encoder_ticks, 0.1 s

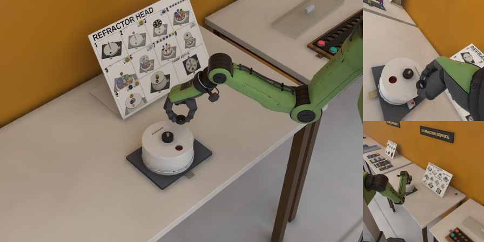R joints 20 6 102 -86 9, 575 -205 135, 0 0 -100, 99 -17 0, 24, tips 15 27 124, 24 66 125, 6 66 125, -10 43 56. Torso joints 826. Base. Camera 548 982 1286, 2 -71 -70, -100 -3 1
2278,2117,3213,1070,2154,24,15,27,124,24,66,125,6,66,125,-10,43,56,826,0,0,2048

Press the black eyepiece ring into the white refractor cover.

2286,2094,3220,1058,2118,9,16,45,119,22,58,123,6,57,121,-10,43,56,826,0,0,2048
